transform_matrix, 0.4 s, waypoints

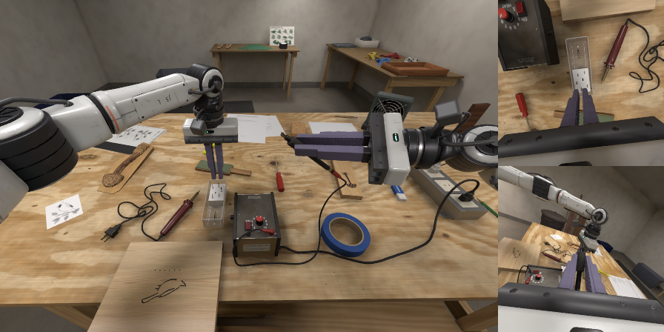R 496 -107 248, 35 92 -19, 91 -28 29, 18. L 595 92 84, 0 0 -100, -5 100 0, 8. Base. Head 0 39. Camera 156 0 469, 78 0 -63, 0 -100 0
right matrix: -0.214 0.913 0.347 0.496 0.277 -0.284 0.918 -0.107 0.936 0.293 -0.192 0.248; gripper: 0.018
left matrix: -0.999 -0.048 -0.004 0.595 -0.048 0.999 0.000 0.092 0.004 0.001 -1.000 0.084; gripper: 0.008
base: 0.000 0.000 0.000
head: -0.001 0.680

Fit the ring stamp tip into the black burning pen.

right matrix: -0.214 0.913 0.347 0.496 0.278 -0.284 0.918 -0.107 0.936 0.293 -0.192 0.248; gripper: 0.000
left matrix: -1.000 -0.019 -0.004 0.596 -0.019 1.000 0.000 0.093 0.004 0.000 -1.000 0.064; gripper: 0.009
head: 0.000 0.679
